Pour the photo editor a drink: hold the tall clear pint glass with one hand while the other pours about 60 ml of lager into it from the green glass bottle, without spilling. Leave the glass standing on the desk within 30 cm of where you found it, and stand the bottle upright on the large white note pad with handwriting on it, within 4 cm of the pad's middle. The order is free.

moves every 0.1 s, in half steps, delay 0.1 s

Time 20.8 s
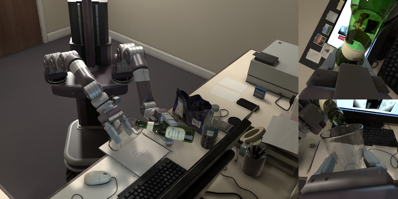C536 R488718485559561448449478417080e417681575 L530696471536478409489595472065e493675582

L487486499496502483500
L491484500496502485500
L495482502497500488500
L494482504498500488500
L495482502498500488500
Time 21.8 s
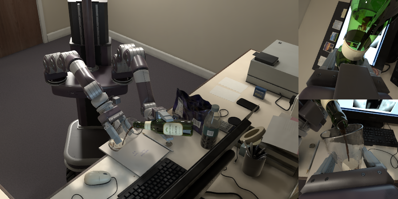C536 R488718485559561448449478417080e417681575 L528691471530469410505595469065e493676581

hold
hold
hold
hold
hold
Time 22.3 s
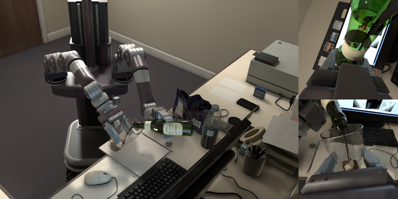C536 R488718485559561448449478417080e417681575 L528691471530468410506595469065e493676581

hold
hold
hold
hold
hold
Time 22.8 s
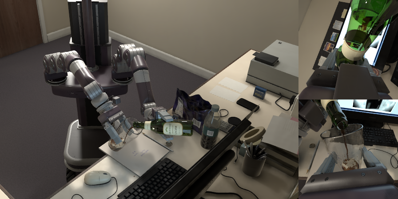C536 R488718485559561448449478417080e417681575 L528691471530468410506595469065e493676581

hold
hold
hold
hold
hold
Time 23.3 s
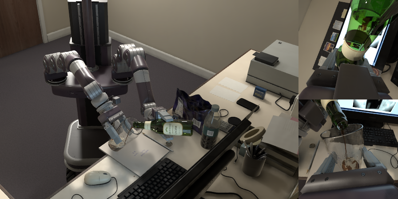C536 R488718485559561448449478417080e417681575 L528691471530468410506595469065e493676581

hold
hold
hold
hold
hold
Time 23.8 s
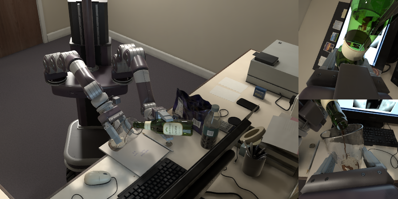C536 R488718485559561448449478417080e417681575 L528691471530468410506595469065e493676581

hold
hold
hold
L499502502502500505500
L501510503503500512500
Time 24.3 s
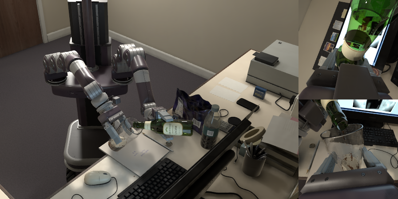C536 R488718485559561448449478417080e417681575 L528692471530469410505595469065e493676581

L501516503504500521500
L502516501505500528500
L503510503506500531500
L501502507508500532500
L502498512509502534500
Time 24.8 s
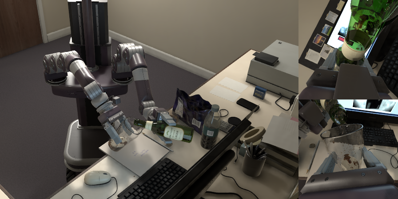C536 R488718485559561448449478417080e417681575 L529696471537483408480595475065e492673583

L502496516510502533500
L499500522511504531500
L498504525510504533500
L495508526510506533500
L493510527512508532500
